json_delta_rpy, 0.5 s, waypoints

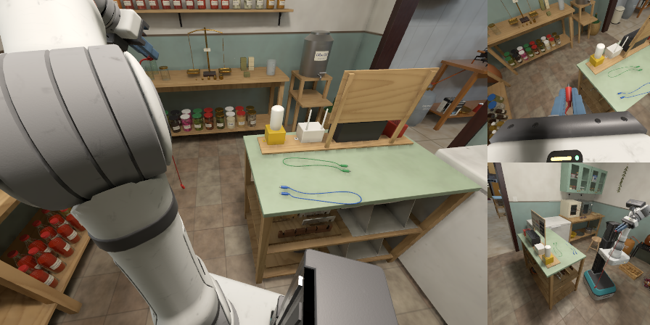R 338 -427 1372, -5 -75 -66, -100 8 -1, 12. Base. Head -75 40. Camera -54 68 1480, 20 -74 -64, -97 -26 0

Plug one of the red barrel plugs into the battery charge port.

{"arm": {"position": {"x": -0.6, "y": 0.5, "z": 0.3}, "grip": 0.00}, "base": {"forward": 21.6, "left": -0.1, "turn_left": -2.0}, "head": {"pan": 0.2, "tilt": 0.0}}
